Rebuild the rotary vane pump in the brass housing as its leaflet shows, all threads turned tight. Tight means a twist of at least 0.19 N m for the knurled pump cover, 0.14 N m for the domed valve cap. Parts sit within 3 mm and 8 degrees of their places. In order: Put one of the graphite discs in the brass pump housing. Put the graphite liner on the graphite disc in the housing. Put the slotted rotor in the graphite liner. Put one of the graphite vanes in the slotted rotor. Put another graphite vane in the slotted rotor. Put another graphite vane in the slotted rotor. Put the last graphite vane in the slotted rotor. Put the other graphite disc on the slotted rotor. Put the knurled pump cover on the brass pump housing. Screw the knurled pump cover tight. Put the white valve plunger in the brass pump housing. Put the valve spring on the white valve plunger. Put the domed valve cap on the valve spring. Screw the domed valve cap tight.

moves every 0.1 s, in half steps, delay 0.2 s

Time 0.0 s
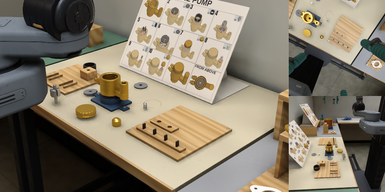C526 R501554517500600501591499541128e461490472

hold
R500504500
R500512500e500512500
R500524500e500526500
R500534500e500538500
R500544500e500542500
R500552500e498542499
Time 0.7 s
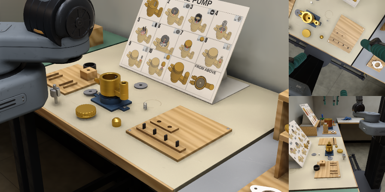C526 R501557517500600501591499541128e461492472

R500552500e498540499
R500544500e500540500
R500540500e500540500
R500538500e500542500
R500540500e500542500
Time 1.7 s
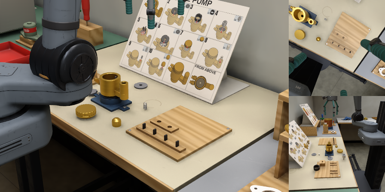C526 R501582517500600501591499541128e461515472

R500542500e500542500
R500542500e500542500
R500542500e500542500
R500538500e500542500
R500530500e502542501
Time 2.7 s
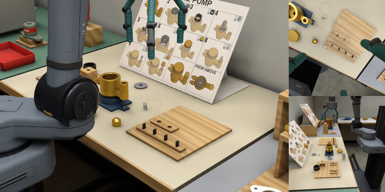C526 R501599517501600501591499541128e461535472

R499504504501498498492
R500514527509492484500
R499524554517486470482
R496528572523484462500
R497530578527482460484
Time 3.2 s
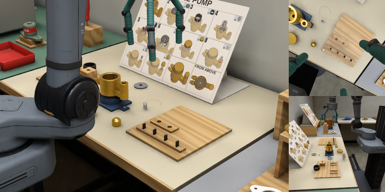C526 R501601521508600505589491545119e460534471

R498532583532480461500e485502456
R495532586532478464481e504500468
R490534593527476470500e512500501
R486538602520474477479
R484542605514472485500
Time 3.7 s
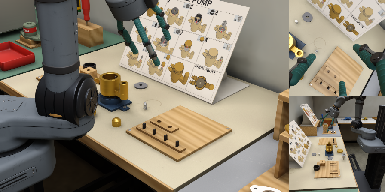C526 R500609541536589529572454551095e454534463

R485544604507472490479
R486542599502476494500
R487542600498476496490
R489544592485476504500
R488548579473478512500
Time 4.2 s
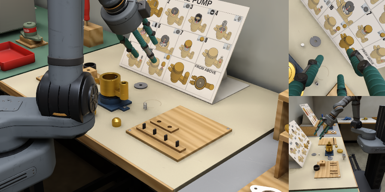C526 R496621570537580547551440562060e458535480

R488554566466480519500
R489560552462482521500
R492562534459482522500
R492564521458482523500
R494556511464484521500
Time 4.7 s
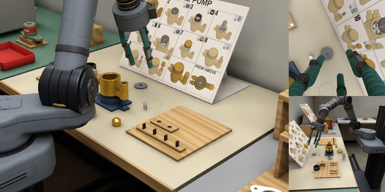C526 R493634587519594529545465583057e464544512

R496544502472488517500
R500524497483494510500
R500510497
hold
hold
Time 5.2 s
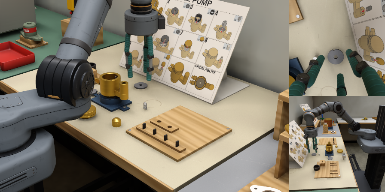C526 R492648590500600500537500593057e471558536

R497516500
R494532501501500498496
R494536501
R498530499
R500516500
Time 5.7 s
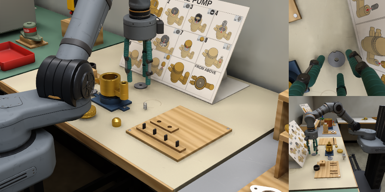C526 R491652590501600500537500593053e471559536

hold
R500500500
R500500500500500500485
hold
hold
hold
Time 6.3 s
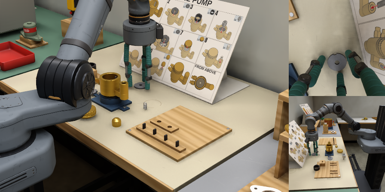C526 R491655590501600500537500593053e471560537

hold
hold
R500500500500500500494
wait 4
R500484500
R500464500500506500500
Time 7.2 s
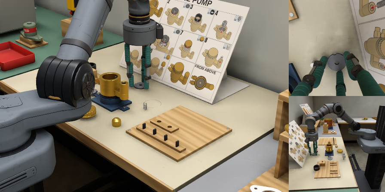C526 R491655590501600500537500593043e471560537

R498446499500524500500
R498438499500542500500
R500434497499550502500
R496434495499552502500
R490436487500552500500
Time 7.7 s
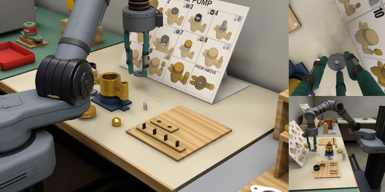C526 R491643590500600501556499583042e469556535

R481440478498550499500
R472448467497550500500
R467462458499550502500
R463478450499552502500
R458488446499552502500e482474447
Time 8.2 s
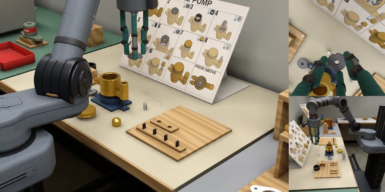C526 R486627584500600501589499547042e465549529

R458496446497550500500e482476447
R458502443497550500500
R456506445499552502500
R458510449499550502500
R470514460499542502500
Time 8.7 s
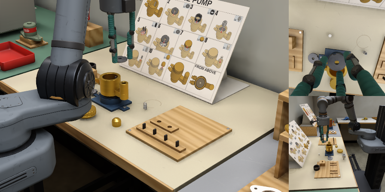C526 R475625569501600500600499500042e460541514

R479518474499532502500
R490512487499516502500
R498504496
hold
hold
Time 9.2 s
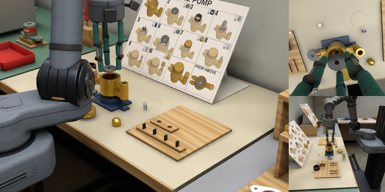C526 R469628562500600500596500472042e456537505

R502510501500502500500
R502520501500504500500
R502524501
R502522501500502500500
R502518501
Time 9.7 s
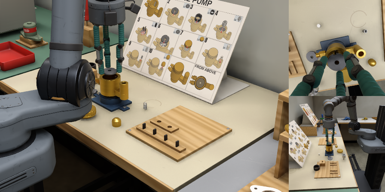C526 R469631562500600500595500470042e457538506

R499514502
hold
R500502500
hold
hold
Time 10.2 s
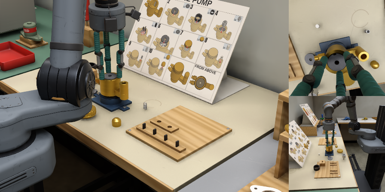C526 R469634562500600500595500469042e457538508

R500500500500500500510
hold
hold
hold
hold
hold
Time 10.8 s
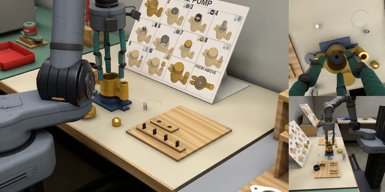C526 R469634562500600500595500469053e457538508

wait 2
R499486504508498496500
R498476509513498492500
R495476514517498490500
R495486524518496489500
R495490526520496490500e464486481
R494492525520496490500e449486484
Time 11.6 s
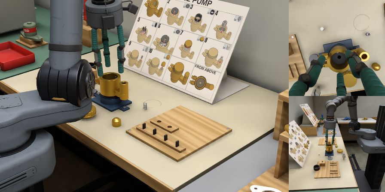C526 R469631564505600508595498470053e455537502

R486494532524494488500e438492483
R485494544532492484500e426496482
R481494556536492482503e419500484
R475494566542492481503e421502496
R471494576540490483500e435502514
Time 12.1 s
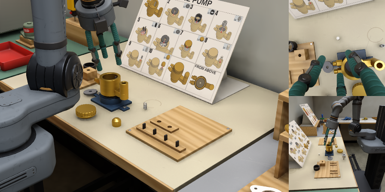C526 R467628571513595528596495474053e442534497

R466494585530486487500e459498544
R464498595516484492500e480498567
R463498602509484494500
R462502597500486497500
R464508585480486503500e483512600
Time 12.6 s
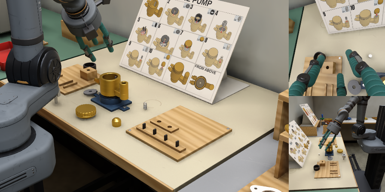C526 R458627594519578559598488483056e428534505

R466516572461488508500e488524613
R474526555453490510500e504536618
R487534538453492510500
R490540523454492508500
R492542514454492508500
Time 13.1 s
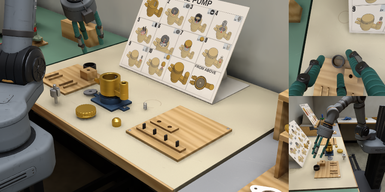C526 R449631615509591540600491498056e427539533

R494540505460494507500
R497532500470496507500
R498516499485500504500
hold
R498498499
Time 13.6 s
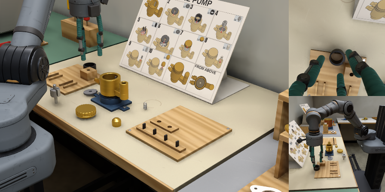C526 R447642618501600502600499506056e434558559

hold
R500502500
R498512499
R498522499502498501500
R498528499
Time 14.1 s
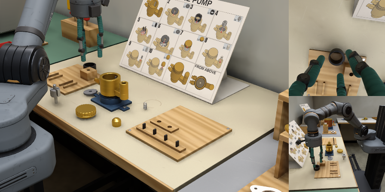C526 R447642618501600500600499506056e434559560

R500528500500500500497
R500524500
R500518500
R500510500
hold
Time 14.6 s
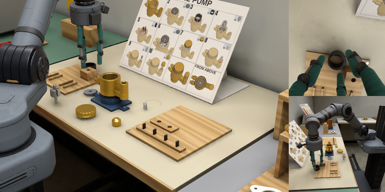C526 R447649618500600500600500506053e434560561

R500500500
R501500498500500500485
hold
R500500500
hold
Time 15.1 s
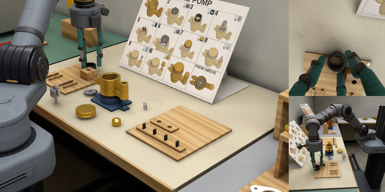C526 R447650618500600500600500506051e434560561

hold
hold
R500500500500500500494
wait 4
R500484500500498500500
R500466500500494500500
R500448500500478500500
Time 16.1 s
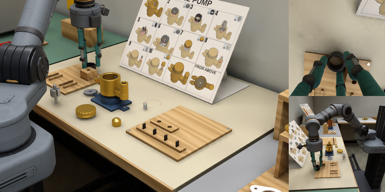C526 R447650618500600500600500506043e434560561

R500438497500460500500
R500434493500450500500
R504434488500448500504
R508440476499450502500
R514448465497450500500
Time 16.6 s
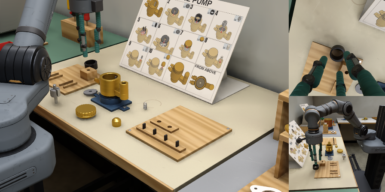C526 R447638617500600501596499527044e434557558

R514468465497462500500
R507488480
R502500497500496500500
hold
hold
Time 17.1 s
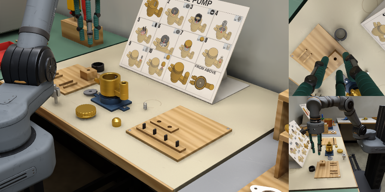C526 R449625610500600501577499564038e437552552

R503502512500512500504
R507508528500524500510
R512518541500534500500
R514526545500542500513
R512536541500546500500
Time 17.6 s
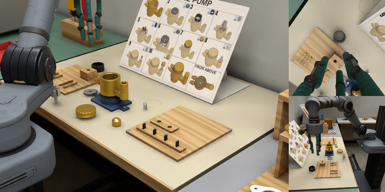C526 R450625612500600501580499560039e437554554

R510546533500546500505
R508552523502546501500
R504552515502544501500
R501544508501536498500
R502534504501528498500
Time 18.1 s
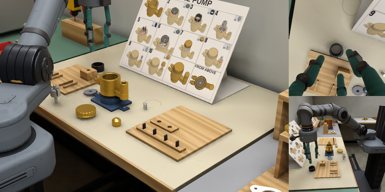C526 R453636622500600500598500519057e439567565

R499518502500516500500
hold
hold
hold
R500510500501506498500
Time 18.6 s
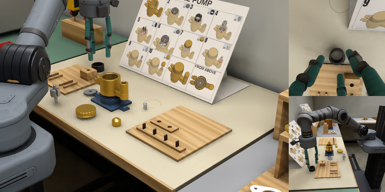C526 R453644623500600500600500497057e438569566

R500522500500512500497
R500528500500512500500
R500530500502508501496
R500526500
R500520500501502498500
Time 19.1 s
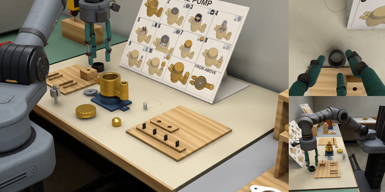C526 R453649623500600500600500490053e438569566

R500512500
R500504500500500500500
R500498500
R500500500500500500485
hold
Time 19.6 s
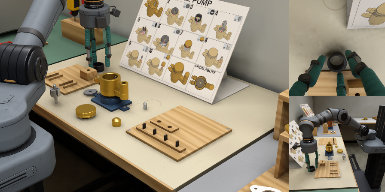C526 R453652623500600501599500489053e437569566

hold
hold
hold
hold
R500498500500500500494
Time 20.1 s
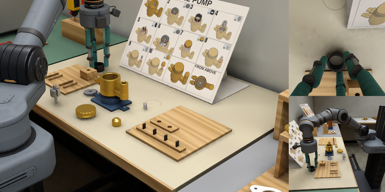C526 R453652623500600501599500489043e437569566

hold
hold
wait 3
R500486500500498500500
R500468500500494500500
R501450498500478500500
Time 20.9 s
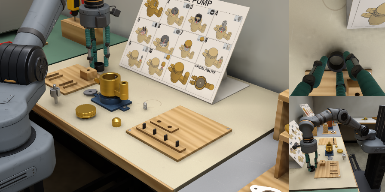C526 R453652623500600501599500489042e437569566

R501444498500460500500
R500440497499450502500
R499440494499448502500
R502442487500450500500
R504446478498450499500
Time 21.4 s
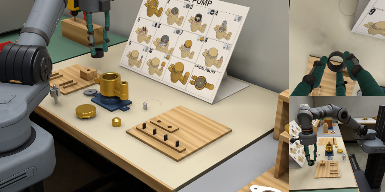C526 R453637623500600501598500520042e439567565

R507454468498450499500
R510462457497450500500
R514472448499450502500
R515482444500450500500
R514490441500450500500
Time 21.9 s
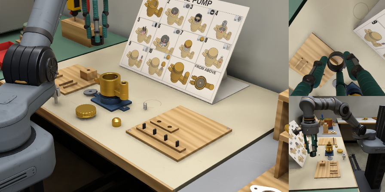C526 R455624615500600501578499563042e440559559

R513496440497450500500
R516500439497450500500
R516500439498450499500
R516500439500450500500
R514500441497450500500
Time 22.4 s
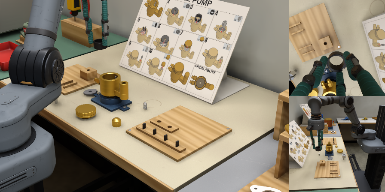C526 R459623599500600501540499592042e442546543

R516500442497450500500
R514500441497450500500
R516500439499450502500
R514500441499450502500
R516502442498450499500
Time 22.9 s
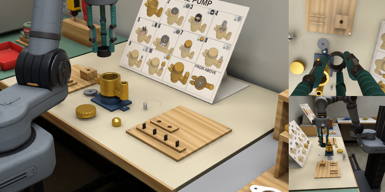C526 R463623585500600501498499600042e444539528

R514502441498450499500
R514504441497450500500
R515508444499452502500
R511516458499460502500
R508518473498468499500
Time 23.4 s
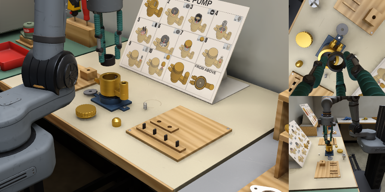C526 R468623567500600501448499585042e446536514

R502512487498482499500
hold
R500500500
hold
R500502500
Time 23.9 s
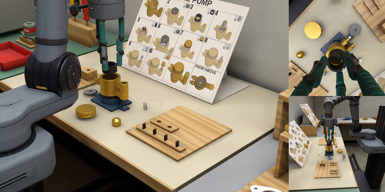C526 R469626562500600500432500574042e447535508

R500512500500504500500
R500524500500508500500
R500526500
R500524500500502500500
R500522500
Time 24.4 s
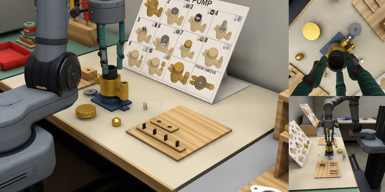C526 R469630562500600500435500576042e447535510

R500520500
hold
R500502500
hold
hold
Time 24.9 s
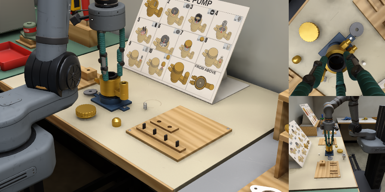C526 R469634562500600500435500576042e448536511

R500500500500500500510
hold
hold
hold
hold
hold
